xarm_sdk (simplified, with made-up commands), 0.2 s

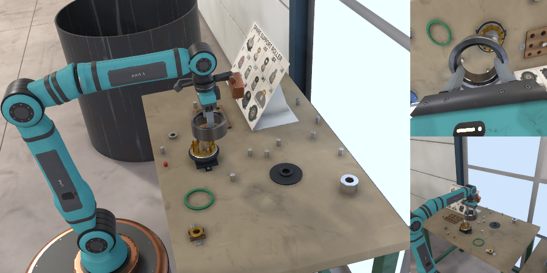R 529 -19 204, 0 0 -100, 0 100 0, 67. Base. Camera 344 -1288 1063, 11 80 -59, 98 -20 -10
arm.set_servo_cartesian([528.6, -18.8, 204.5, -180.0, 0.2, 179.8])
arm.set_gripper_position(518)
base.move(0.0, 0.0, 0.0)

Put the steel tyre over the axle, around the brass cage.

arm.set_servo_cartesian([508.5, 28.2, 175.5, -180.0, 0.1, 180.3])
arm.set_gripper_position(602)
base.move(0.0, -0.2, 0.0)
